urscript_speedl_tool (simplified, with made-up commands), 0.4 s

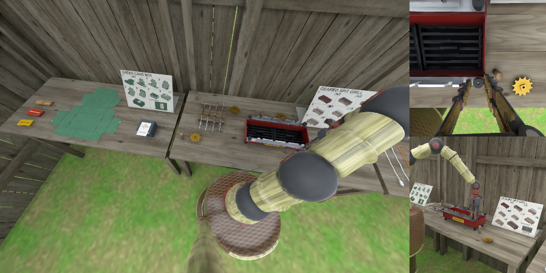R 669 791 350, 0 100 0, 99 0 -12, 33. Base. Camera 923, 0 88 47, 100 0 0

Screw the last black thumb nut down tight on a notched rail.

speedl(in_tool([0.001, -0.002, -0.001, 0.00, 0.00, -1.79]), a=5)
rq_move(191)
set_base([0.000, 0.000, 0.000])
